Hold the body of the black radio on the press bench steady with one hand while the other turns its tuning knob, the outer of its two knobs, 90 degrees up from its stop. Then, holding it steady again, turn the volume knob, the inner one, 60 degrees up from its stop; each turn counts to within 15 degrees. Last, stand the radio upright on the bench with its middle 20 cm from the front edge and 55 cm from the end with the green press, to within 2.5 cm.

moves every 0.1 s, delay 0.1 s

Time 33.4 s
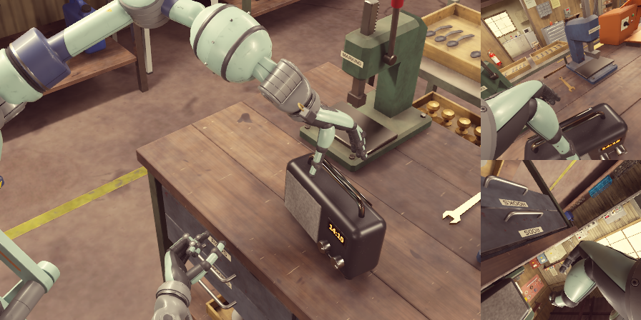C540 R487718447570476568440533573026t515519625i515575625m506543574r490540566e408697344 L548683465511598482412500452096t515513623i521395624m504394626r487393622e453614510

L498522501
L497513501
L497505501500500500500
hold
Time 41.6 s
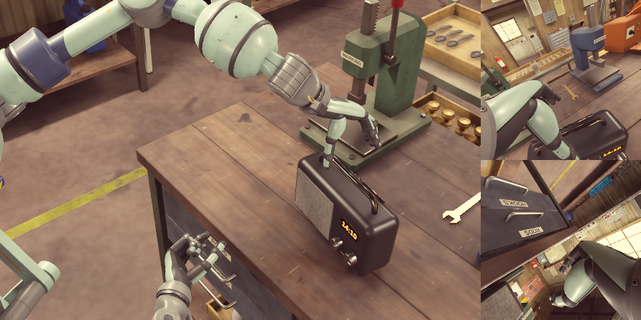C540 R487718447570476568440533573026t515519625i515575625m506543574r490540566e408697344 L555674467517597483414507450096t515512623i521395624m504394626r487393622e453611507

hold
hold
hold
hold
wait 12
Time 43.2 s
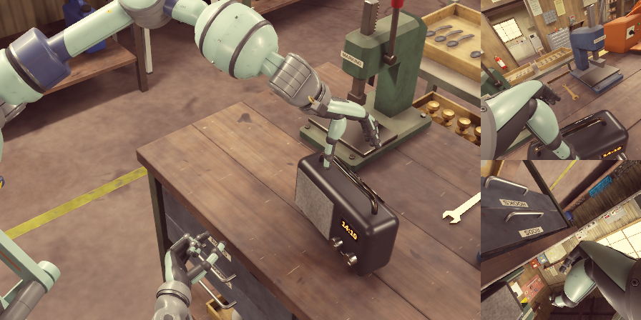C540 R487718447570476568440533573026t515519625i515575625m506543574r490540566e408697344 L555674467517597483414507450096t515512623i521395624m504394626r487393622e453611507

hold
hold
hold
hold
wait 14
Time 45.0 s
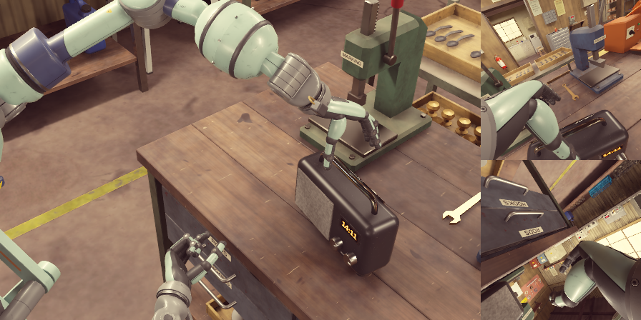C540 R487718447570476568440533573026t515519625i515575625m506543574r490540566e408697344 L555674467517597483414507450096t515512623i521395624m504394626r487393622e453611507

hold
hold
hold
hold
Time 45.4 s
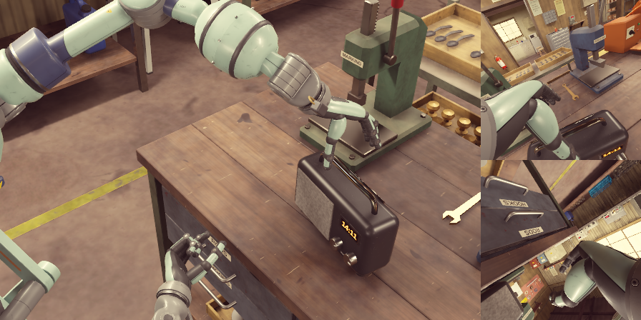C540 R487718447570476568440533573026t515519625i515575625m506543574r490540566e408697344 L555674467517597483414507450096t515512623i521395624m504394626r487393622e453611507

hold
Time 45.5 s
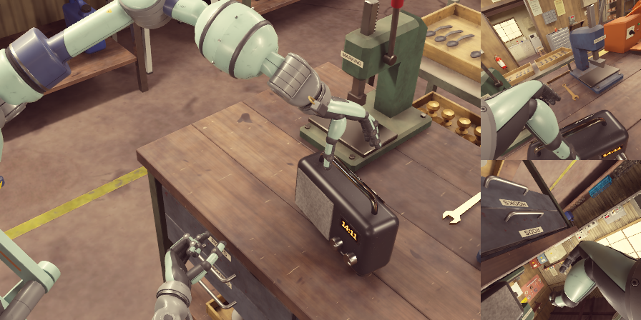C540 R487718447570476568440533573026t515519625i515575625m506543574r490540566e408697344 L555674467517597483414507450096t515512623i521395624m504394626r487393622e453611507

hold
hold
hold
hold
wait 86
done
